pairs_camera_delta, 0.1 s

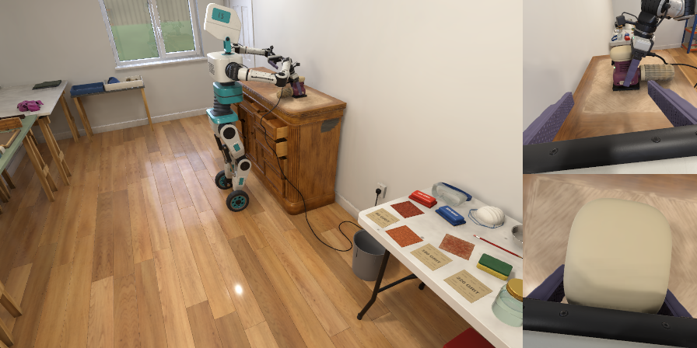R 293 -669 2427, 38 71 60, 39 47 -80, 98. L 192 -933 2587, 51 66 -54, -85 31 -43, 128. Base. Camera 1669, -4 -86 -52

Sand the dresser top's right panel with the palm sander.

R: position x=+14 y=+18 z=+14 rotation rx=-1.0 ry=-1.0 rz=+1.3 grip=-10 | L: position x=+3 y=+2 z=+2 rotation rx=-0.1 ry=-0.1 rz=+0.2 | base forward=+0 left=+0 turn_left=+0.0
